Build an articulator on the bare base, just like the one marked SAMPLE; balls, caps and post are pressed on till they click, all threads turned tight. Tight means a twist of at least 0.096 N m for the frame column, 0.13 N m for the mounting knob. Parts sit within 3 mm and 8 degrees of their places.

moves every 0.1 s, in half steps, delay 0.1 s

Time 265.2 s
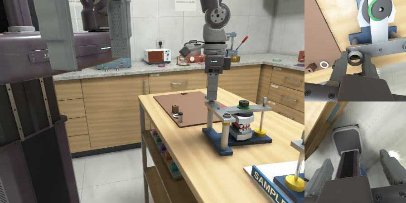C519 R482505317501600500455500410094e440392331 L543547403499600500472500404030e517426409

L497508501
L498506499
L498506499
L497508501
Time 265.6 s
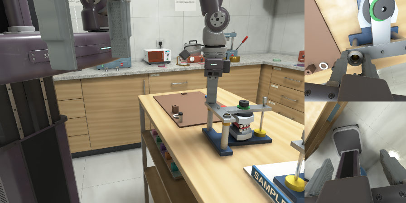C519 R482504317501600500455500410094e440392331 L543549403499600500472500404030e518427409

L497508501
L500506500
hold
L497498501
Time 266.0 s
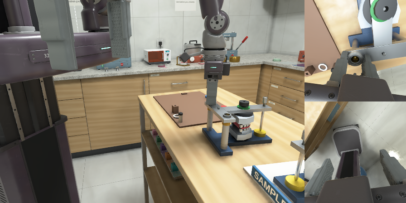C519 R482504317501600500455500410094e440392331 L543551403499600500472500404030e519428409

hold
hold
L498498499
hold
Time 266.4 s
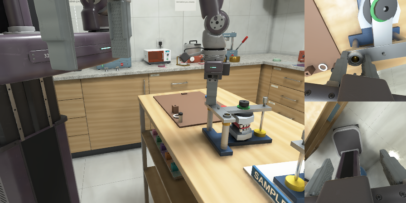C519 R482504317501600500455500410094e440392331 L543551403499600500472500404030e519428409

hold
L500498500501500498512
hold
hold
hold
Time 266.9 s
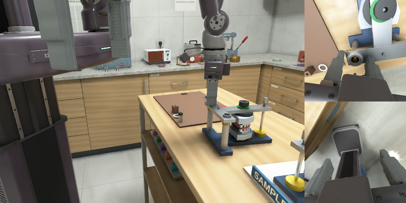C519 R482504317501600500455500410094e440392331 L543551403500600500472500404042e518428409

L497492503
L493476506500502500500
L485464515500510500500
L473472532500522500500
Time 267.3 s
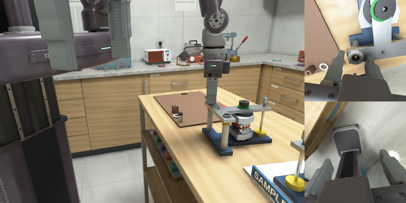C519 R482505317501600500455500410094e440392331 L543547404500600500470500405042e516424410

L464488548500528500503
L459508554500532500500
L458526556502534501500
L461538555502536501500
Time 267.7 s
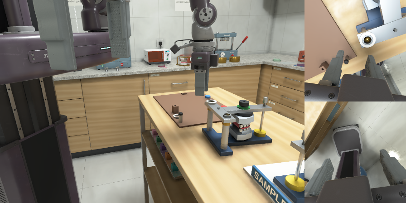C519 R481504317501600500455500410094e441392330 L535547414501600499450500414045e514423417

L458546556502536501500
L456550555502534501500
Re502500501 L457552553502534501503e493548545
L460554552500534500500
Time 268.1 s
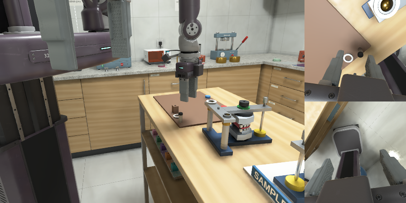C519 R482504317501600500455500410094e441392330 L526557426500600500429500430045e517432427

L467552547501528498500
L478544530503518499500
L489532515502510501500
L496514505
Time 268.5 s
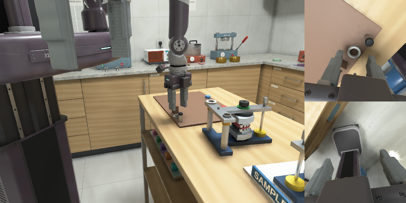C519 R482504317501600500455500411094e441392330 L520568434500600500417500444048e513442433

hold
L500498500
hold
hold
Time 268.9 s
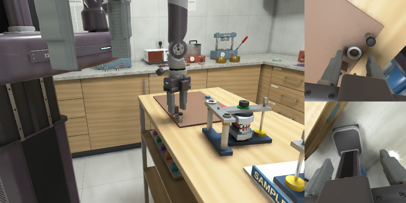C519 R482504317501600500455500410094e441392330 L520569434499600500417500445048e512443433

L499512502
L499526502
L500528500
L498522499
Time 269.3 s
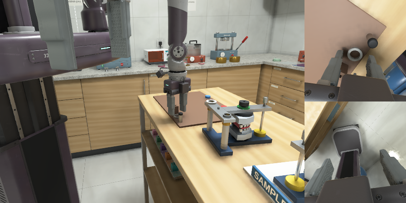C519 R482504317501600500455500410094e441392330 L520573435499600500417499445048e512447433

L497512501
hold
hold
L498498499501500498460
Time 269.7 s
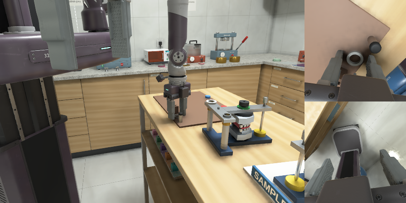C519 R482504317501600500455500410094e441392330 L520576435499600500417499445048e512449433

L498498499501500498460
L498498499500500500469
hold
hold
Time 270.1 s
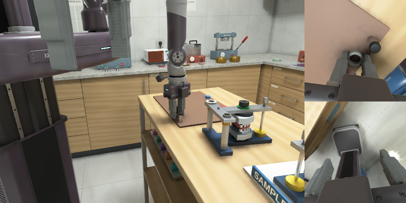C519 R482504317501600500455500410094e441392330 L520576435500600500417500445030e511449433

hold
hold
L499476497
L501450492500498500500
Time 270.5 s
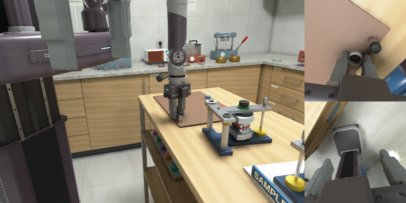C519 R482504317501600500455500410094e441392330 L521574435500600500417500445030e511447432

L509430474500496500500
Re498500499 L515422454500492500500e526422465
L523422438498490499500
L526428426497488501500
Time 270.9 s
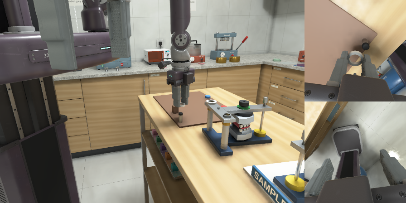C519 R481504317501600500455500410094e441392331 L525557426501600501420501440030e513431425

Re500502500 L529438419499486502500e549436436
Re500502500 L530446415499486502500e531448433
L530458411497486501500
L531470404497484501500
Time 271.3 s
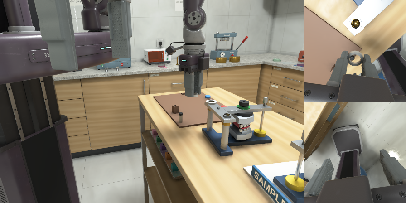C519 R482505317501600500455500410094e440392331 L532545408500600501427501432030e517419411

L537482400498484499500
L539492399498484499500
L538502403497484501500
L535506409497484501500
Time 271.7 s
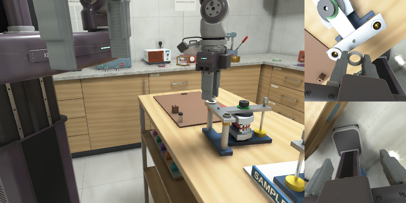C519 R482504317501600500455500410094e440392331 L541543387500600501435501424030e517422397

L529508428496488498500
L518510453496492498500
L508504477498496499500
L501500494
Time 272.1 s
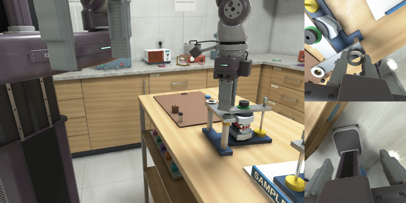C519 R482505317501600500455500410094e440392331 L546545376500600500441500419030e518426391

hold
hold
hold
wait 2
L498500504
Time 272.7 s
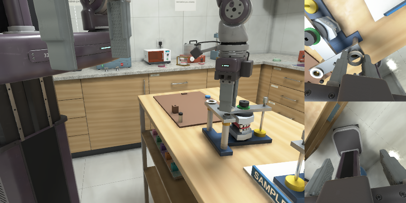C519 R482505317501600500455500410094e440392331 L546546376500600500441500419030e518426391

hold
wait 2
L498500499
L498504499
L499508502
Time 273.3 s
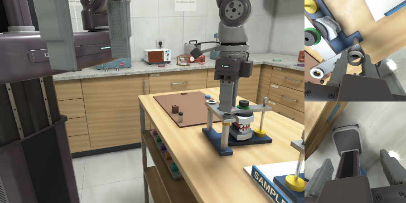C519 R482504317501600500455500410094e440392331 L546546376500600500441500419030e518426391

L499510502
L497510501
L498510499
L500508500
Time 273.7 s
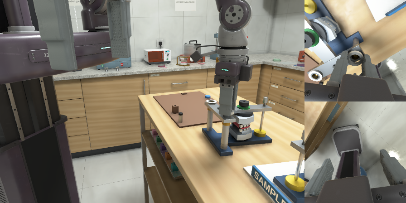C519 R482504317501600500455500410094e440392331 L546549376500600500441500419030e519429390

L499508502
L497510501
L497508501
hold
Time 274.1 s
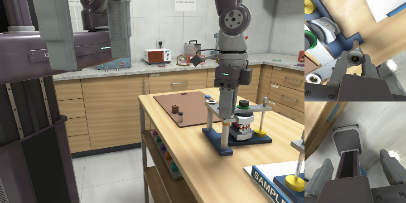C519 R482504317501600500455500410094e440392331 L546551376500600500441500419030e520430390

L497498501
hold
hold
hold
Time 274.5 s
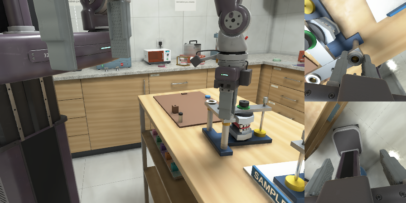C519 R482504317501600500455500410094e440392331 L546551376500600500441500419030e520430390

hold
hold
L499498502500500500512
hold
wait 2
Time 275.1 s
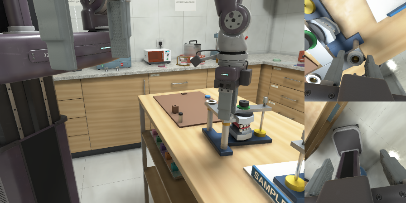C519 R482504317501600500455500410094e440392331 L546551376500600500441500419042e520430390

L498492504
L500476515
L504468537500496500500
L510474568500494500500
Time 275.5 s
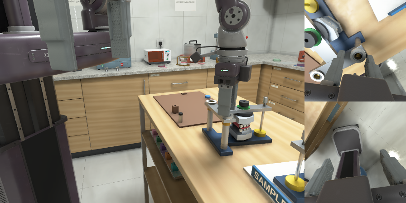C519 R482505317501600500455500410094e440392331 L546547380500600500442500419042e519426393

L513486591500492500500
L515496600501492498500
L516502605503490499500
L516506603502490501500
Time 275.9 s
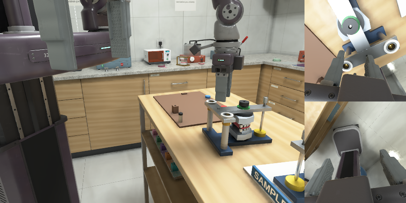C519 R482504317501600500455500410094e440392331 L550545400500600500447500415042e522424407

L516508603502492501500
L515514602503492499500
L515518602503490499500
L515522602503490499500
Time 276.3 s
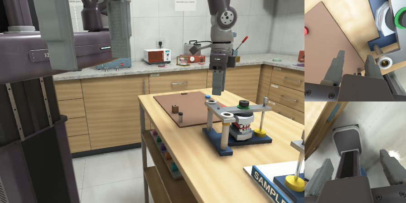C519 R482504317501600500455500410094e440392331 L553548420500600499452499412042e525426419

L515526600503492499500
L515528600503492499500
L515528600503492499500
L513528600501492498500
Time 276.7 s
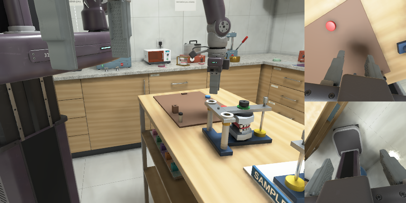C519 R482504317501600500455500410094e440392331 L558555444500600499459499409042e528434438

L513526600501492498500
L515526600503490499500
L514528598503490499500
L514528598503492499500
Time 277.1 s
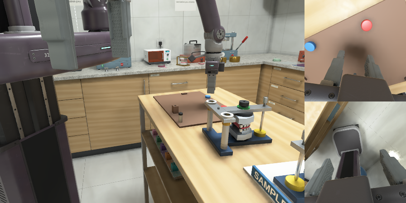C519 R482504317501600500455500410094e440392331 L561561465500600499465499406042e529443452

L514526598503492499500
L514526593503492499500
L511524579503494499500
L508522556503496499500
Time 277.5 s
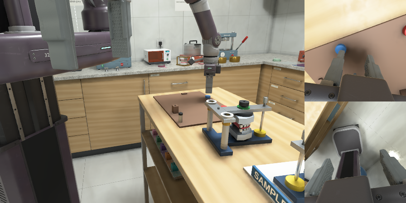C519 R482504317501600500455500410094e440392331 L565567485500600499470499404042e527455462

L504514532503496499500
L501506513
hold
L498498499
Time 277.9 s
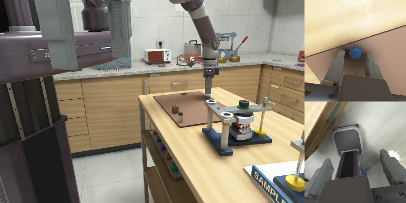C519 R482504317501600500455500410094e440392330 L566569489500600500472500404042e527459465

hold
hold
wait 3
L497510497
L497522497
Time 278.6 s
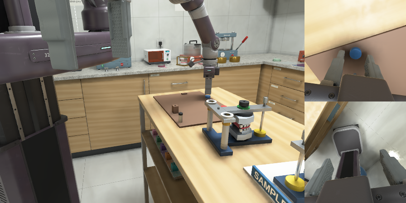C519 R482504317501600500455500410094e440392330 L566570489500600500472500404042e527460464

L497526497
L498522499
L498512499
hold
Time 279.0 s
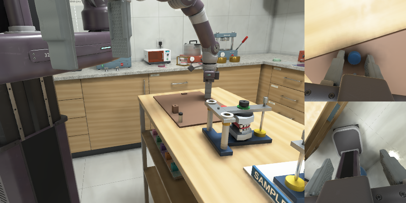C519 R482504317501600500455500410094e440392331 L566575489500600500472500404042e528465465

hold
hold
L498498499500500500460
L498498499500500500460
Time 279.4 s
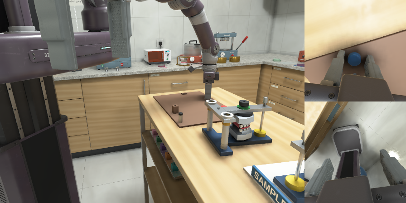C519 R482504317501600500455500410094e440392331 L566575489500600500472500404037e528465465

L498498499500500500463
hold
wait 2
L496478494
L492458483
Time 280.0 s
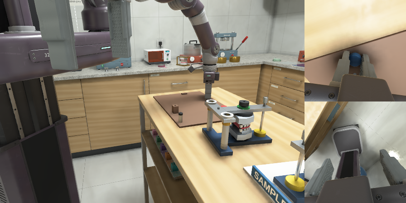C519 R482504317501600500455500410094e440392330 L566575489500600500472500404024e528463464

L486450457
L480448430
L476456413
L473464406
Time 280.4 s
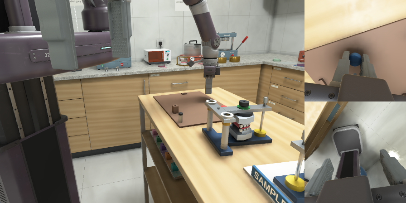C519 R482504317501600500455500410094e440392330 L563565478501600501472501404024e528448457

L474468404
L475470402
L474470404
L472470403
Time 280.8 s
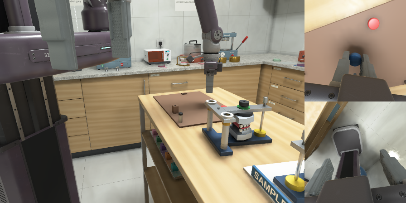C519 R482504317501600500455500410094e440392331 L558559460500600501472501404024e528440448

L472470403
L473470401
L475468402
L475470402
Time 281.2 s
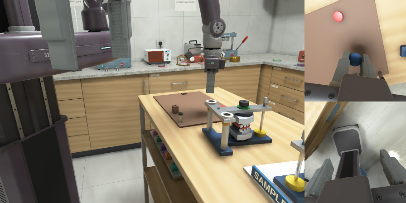C519 R482504317501600500455500410094e440392331 L552552436500600501472501404024e525429430

L472470403
L471470402
L473474406
L476480413
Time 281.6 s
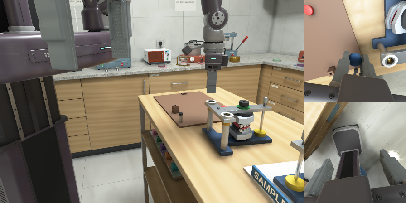C519 R482504317501600500455500410094e440392331 L547546416500600501472501404024e521422415

L481490433
L487500455
L494502478
hold
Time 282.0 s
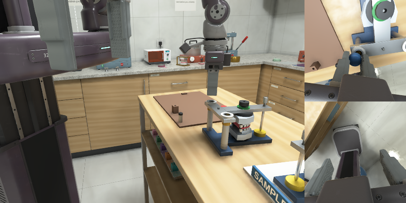C519 R482505317501600500455500410094e440392331 L543544403500600501472501404024e519422408

L498498499498500499500
hold
hold
hold
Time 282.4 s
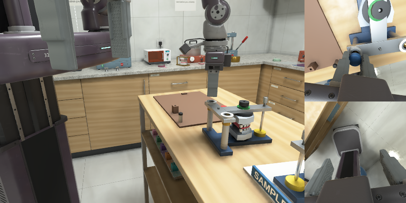C519 R482504317501600500455500410094e440392331 L543544403500600500472500404024e519422409

L498504499
L497508501
L497510501
L498508499
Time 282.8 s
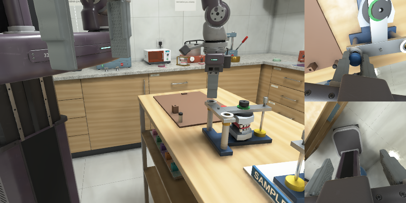C519 R482504317501600500455500410094e440392331 L543546403500600500472500404024e520423408

L496508498
L496508500
L497508501
Re499500502 L499506502e512504498
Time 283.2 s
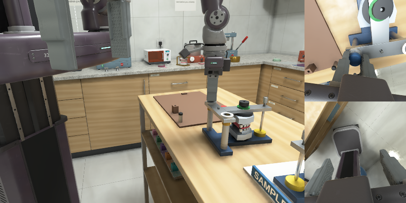C519 R482504317501600500455500410094e440392331 L543548403500600500472500404024e521425408

L497506501
L498504499
hold
hold
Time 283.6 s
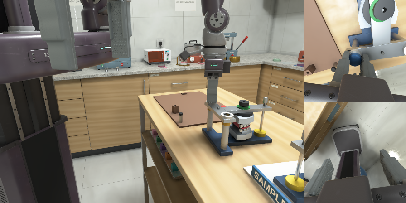C519 R482504317501600500455500410094e440392331 L543549403500600500472500404024e522425408

L497504501
L497506501
L497508501
L497510501
L498510499
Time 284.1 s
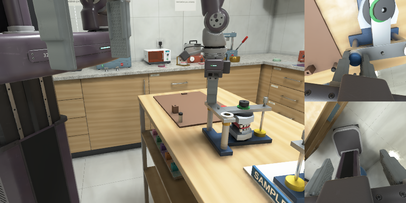C519 R481504317501600500455500410094e440392331 L543549403500600501472501404024e523426408

hold
L498506499
L498502499
L498498499
